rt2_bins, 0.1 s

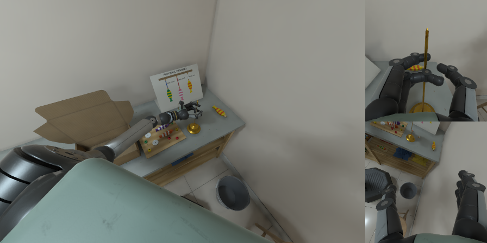R 413 -467 429, 50 58 -65, 87 -35 35, 126, tips 0 -75 145, 23 74 147, 0 74 147, -23 74 147. L 666 146 209, 71 -70 -1, -70 -71 0, 0, tips 0 32 139, 23 -1 138, 0 19 103, -23 -1 138. Base. Head 23 52. Camera 122 28 768, 57 24 -78, 39 -92 0

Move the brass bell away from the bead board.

0 128 128 128 128 128 128 0 128 128 128 128 128 128 128 128 128 128 128 128 128 128 128 128 128 128 255 128 128 128 128 124 130 128 129 125 128 124 130 128 128 128 128 128
